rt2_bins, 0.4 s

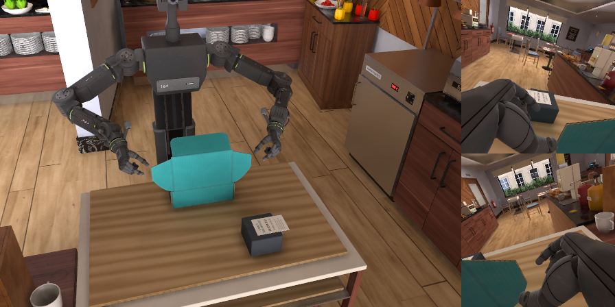R 607 -219 203, 35 77 -53, 91 -41 1, 29, tips 13 11 104, 13 67 105, 5 36 62, -9 34 55, -18 32 50. L 645 214 214, 25 -80 -55, -96 -26 -6, 28, tips 13 -12 105, 12 -68 105, 5 -37 62, -8 -33 56, -18 -33 50. Base. Camera 1822 -269 1073, -79 25 -56, 28 96 2

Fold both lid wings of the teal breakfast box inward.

0 135 123 130 131 127 125 165 128 128 128 128 128 128 128 128 128 128 128 128 128 128 128 129 128 124 122 133 141 166 128 128 128 128 128 128 128 128 128 128 128 128 128 128 128 128 128 128
